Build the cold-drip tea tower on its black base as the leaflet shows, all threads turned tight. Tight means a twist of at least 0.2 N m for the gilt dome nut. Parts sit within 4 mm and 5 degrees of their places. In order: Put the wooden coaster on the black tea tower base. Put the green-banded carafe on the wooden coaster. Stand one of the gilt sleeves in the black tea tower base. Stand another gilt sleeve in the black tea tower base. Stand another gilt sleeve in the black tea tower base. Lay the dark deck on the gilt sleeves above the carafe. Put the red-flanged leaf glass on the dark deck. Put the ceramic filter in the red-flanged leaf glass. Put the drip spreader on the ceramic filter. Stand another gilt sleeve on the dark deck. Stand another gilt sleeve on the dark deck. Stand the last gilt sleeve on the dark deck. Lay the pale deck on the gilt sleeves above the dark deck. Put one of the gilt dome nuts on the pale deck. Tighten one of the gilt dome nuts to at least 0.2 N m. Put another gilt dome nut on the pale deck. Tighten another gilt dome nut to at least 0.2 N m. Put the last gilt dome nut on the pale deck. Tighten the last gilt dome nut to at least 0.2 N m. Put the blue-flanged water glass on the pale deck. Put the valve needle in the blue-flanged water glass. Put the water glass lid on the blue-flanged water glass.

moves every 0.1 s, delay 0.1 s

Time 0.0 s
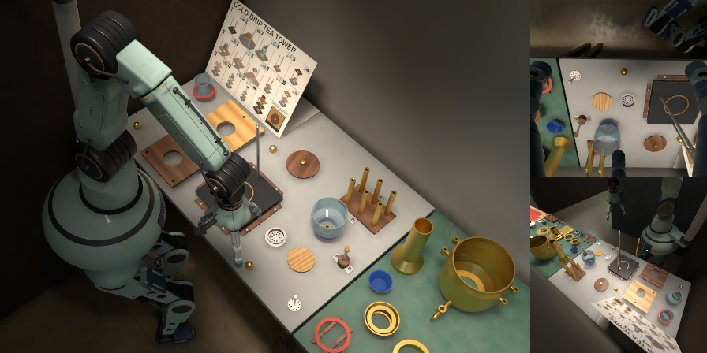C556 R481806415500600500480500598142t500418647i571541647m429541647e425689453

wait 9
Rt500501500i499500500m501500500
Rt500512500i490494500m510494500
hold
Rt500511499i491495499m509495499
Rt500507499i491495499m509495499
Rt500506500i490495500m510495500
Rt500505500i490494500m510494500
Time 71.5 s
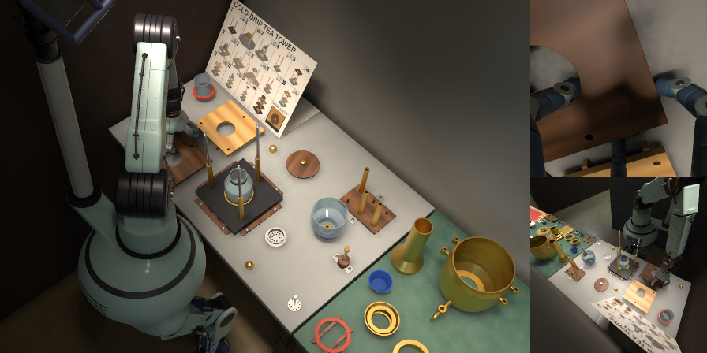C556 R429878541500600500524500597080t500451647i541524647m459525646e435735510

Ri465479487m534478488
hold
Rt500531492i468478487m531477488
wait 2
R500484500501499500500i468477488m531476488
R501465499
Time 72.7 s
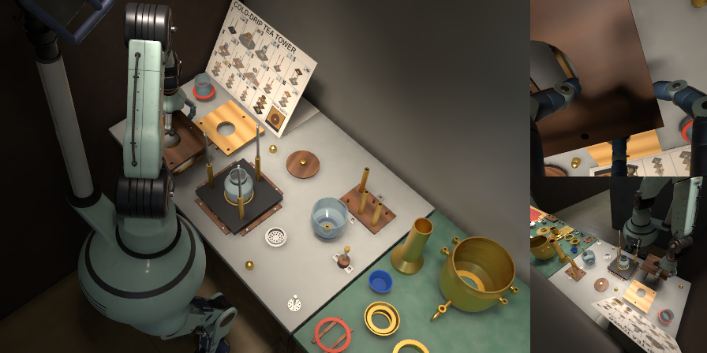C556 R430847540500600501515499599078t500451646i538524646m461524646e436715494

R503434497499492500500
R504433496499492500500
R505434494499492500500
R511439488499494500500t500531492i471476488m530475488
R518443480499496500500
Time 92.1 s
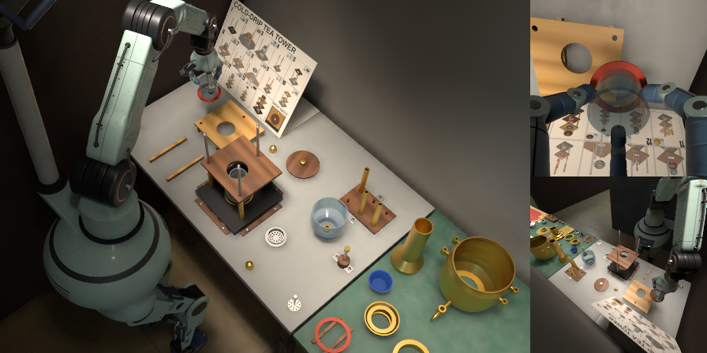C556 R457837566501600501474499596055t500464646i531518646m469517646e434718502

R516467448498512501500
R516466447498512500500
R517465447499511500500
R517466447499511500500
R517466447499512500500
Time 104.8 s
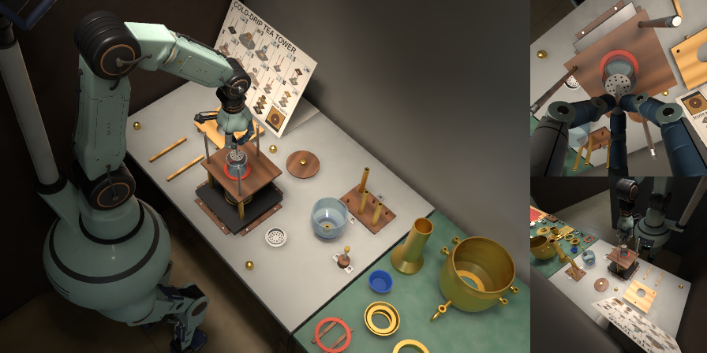C556 R481810488500600500536500593007t500488646i509505646m490505646e425690454

hold
R499512500
R499525501
R500533501
R500535501t500508495i489493493m511495494
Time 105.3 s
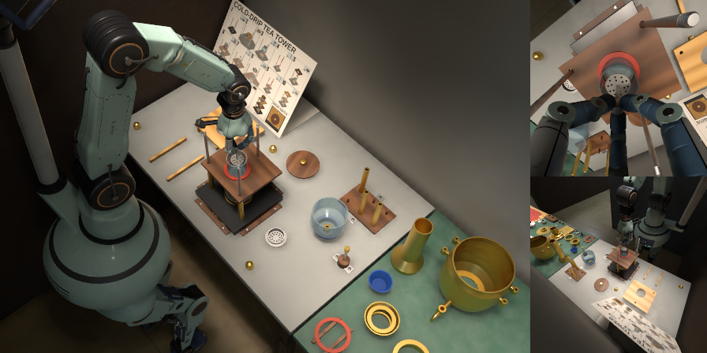C556 R481819488500600500536500593007t500488646i509505646m490505646e431692458

R500529500t500510495i488492492m512494493
R499519500t500511494i486491491m514493492
R499510499
R500503500t500507497i491494495m509495495
hold
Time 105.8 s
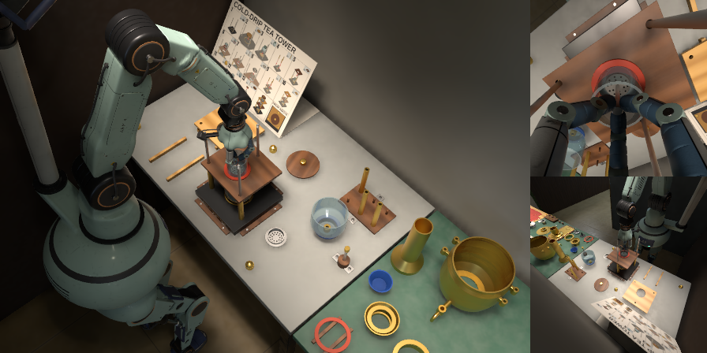C556 R481829488500600500536500593006t500488646i509505646m490505646e437696462

hold
Rt500505497i493495496m507497496
Rt500502499i497498499m502499499
Rt500499500i501501500m499501500
Rt500497500i503502500m497502500
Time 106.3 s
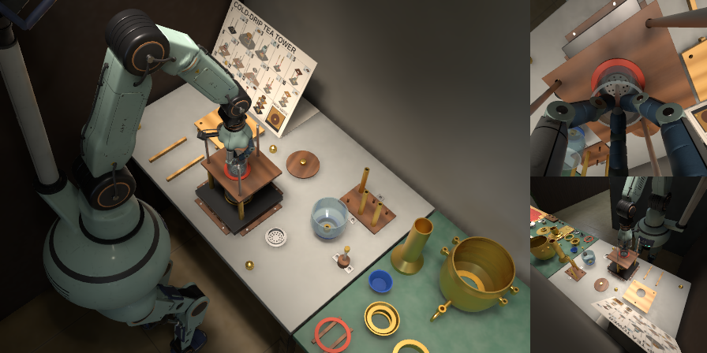C556 R481829488500600500536500593009t500487646i510505647m489506646e437696462

Rt500496500
hold
Rt500499500i504502500m498501500
hold
hold
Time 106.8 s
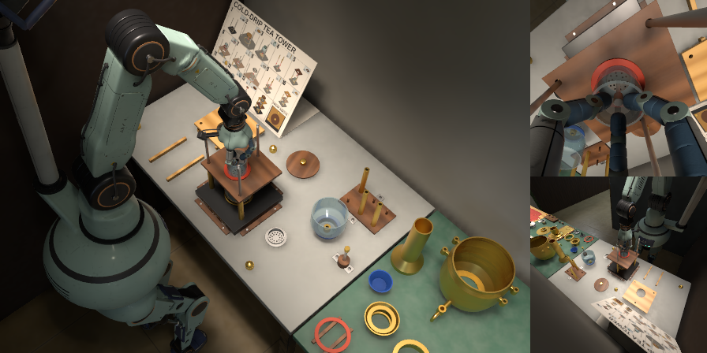C556 R481829488500600500536500593016t500483646i514508647m486508646e437696462

Rt500499500
R500498500m499501501
R500488500t500499501
R500477500
R499473499
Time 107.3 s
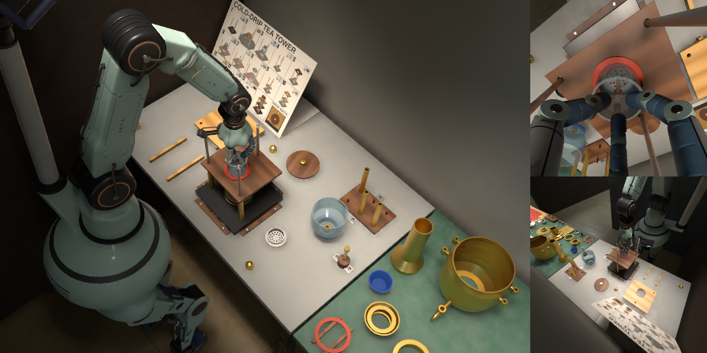C556 R481824488500600500536500593019t500482647i515508647m485509647e434694459

R500475499
R500486500
hold
hold
hold
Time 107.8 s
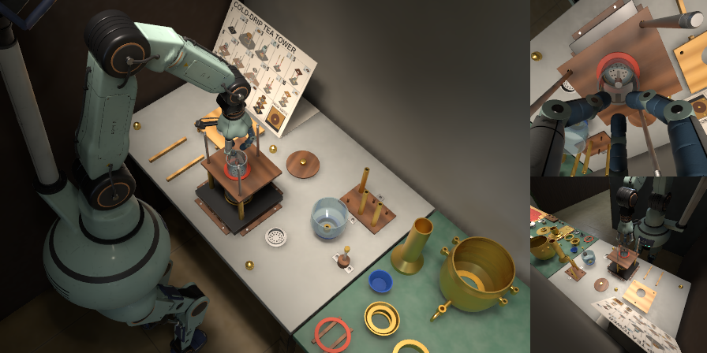C556 R481817488500600500536500593019t500482647i515508647m485509647e429692456

R500485500t500495500i505503500m496503500
R501468500t500483500i515509500m485509500
R501455499500501500500t500474500i525515500m475514500
R505451498499504500500t500471500i526515500m474515500
R521465494499513500500
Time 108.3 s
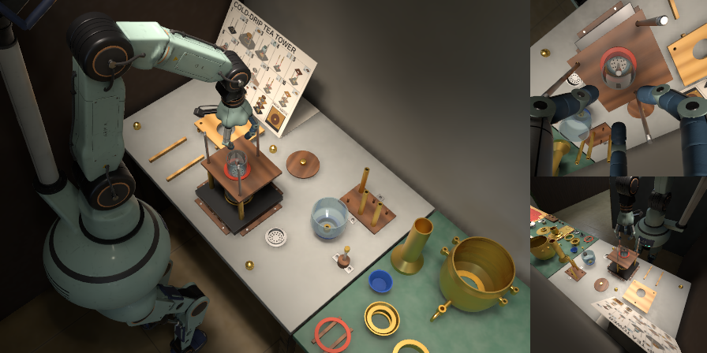C556 R482799488501600500539500592066t500458647i536520647m464520647e420688450

R537486489500523501500
R544510481500530501500
R543528475500533500500
R539538472500534499500
R534543471500534499500
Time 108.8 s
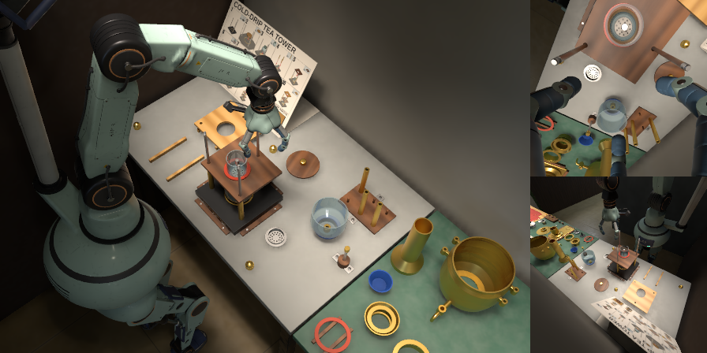C556 R503805477499600500581500559087t500448647i545526647m455526647e435693454

R529549470499534499500
R523552471499533499500
R514555473500532499500
R506558474500531499500
R498558477500529499500
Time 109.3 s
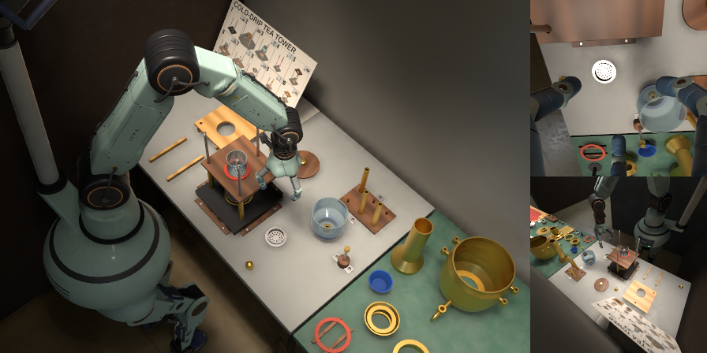C556 R513834462499600500600501501088t500448647i545526647m455526647e458705454

R493559479500528499500
R491559479499528499500
R491557480499526499500
R492546485500521499500
R494532489500515499500
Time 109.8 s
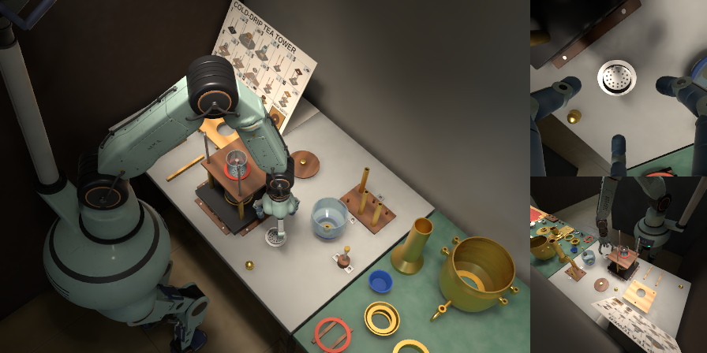C556 R510863451500600500589500454088t500448647i545526647m455526647e476721453

R496517494500508500500
R498506498
hold
hold
R502513504t500504500i496498500m504498500
R503526507
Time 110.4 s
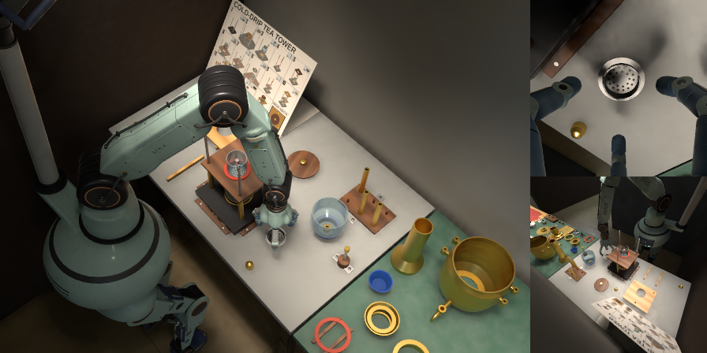C556 R509868450500600500585500448088t500448647i545526647m455526647e480726452

R503531506t500505500i496498500m504498500
R501527502500500499500t500505500i496498500m504497500
R500516500t500505500i496498500m504497500
Rt500505500i496498500m504497500
Rt500505500i496498500m505498500
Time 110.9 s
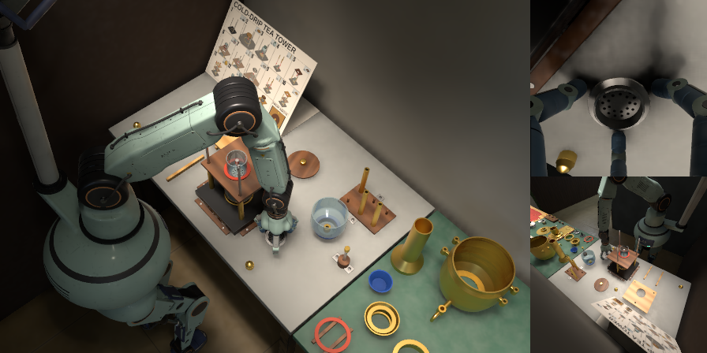C556 R510881452500600500585500448074t500456647i539523647m460522647e485735454

Rt500506500i496498500m505498500
Rt500506500i496497500m505498500
Rt500506500i496497500m505497500
Rt500506500i496497500m505497500
Rt500503499i497499499m503498499
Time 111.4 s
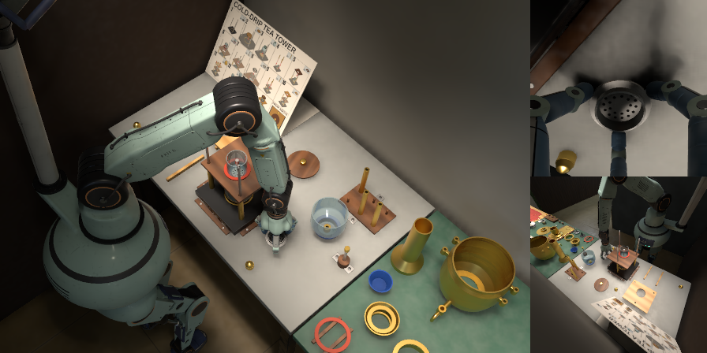C556 R509881452500600500585500448063t500462647i535520647m464521647e485735454

Rt500508498i491495498m509495498
Rt500512496i485492496m515491496
Rt500514496i484490495m517490495
Rt500513496
R500498500
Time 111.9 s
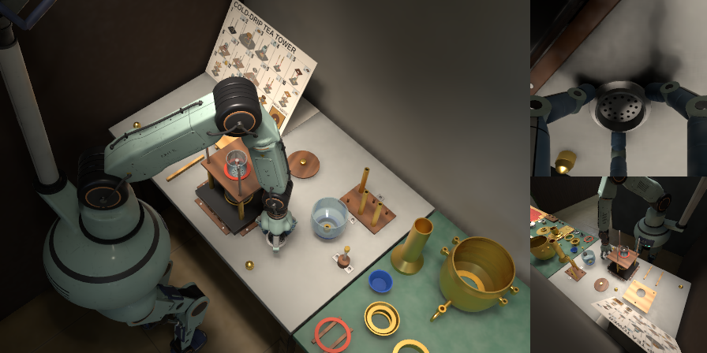C556 R510881452500600500585500448061t500464647i533520646m465520646e485735454

R501485501m516491495
R502469502500499500500
R504453503500496500500
R506442506500493500500
R503440512500490501500
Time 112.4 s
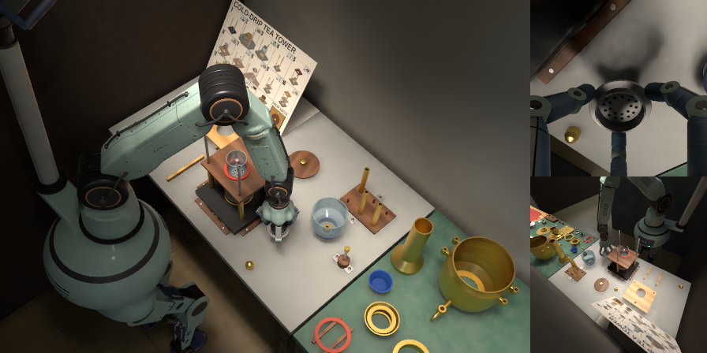C556 R511862453501600500588499453060t500464647i534520646m466520646e475720453

R498439519500488501500
R492442524499486500500
R488444527499485500500
R486445529500485501500
R486445529500485501500
